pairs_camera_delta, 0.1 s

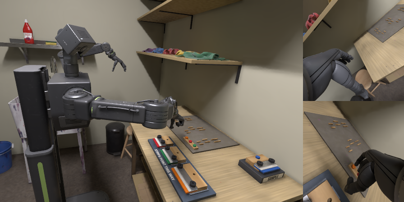R 147 166 994, -7 95 31, 80 -14 59, 21, tips 13 17 91, 13 64 92, 5 37 63, -8 34 56, -18 32 50. L -263 -249 1311, -6 95 31, -92 7 -39, 81, tips 13 10 103, 18 -89 104, 3 -90 105, -11 -90 102, -24 -88 86. Base. Camera 559, 6 -95 -31

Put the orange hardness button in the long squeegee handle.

R: position x=+63 y=+10 z=+18 rotation rx=-0.4 ry=+7.0 rz=+1.8 grip=-3 thumb thumb_x=+1 thumb_y=+1 thumb_z=-1 index index_x=+0 index_y=-3 index_z=+0 middle middle_x=+0 middle_y=+0 middle_z=+0 ring ring_x=+0 ring_y=+0 ring_z=+0 little little_x=+0 little_y=+0 little_z=+0 | L: position x=+0 y=+0 z=+0 rotation rx=-0.1 ry=+0.0 rz=+0.1 | base forward=+0 left=+0 turn_left=+0.0
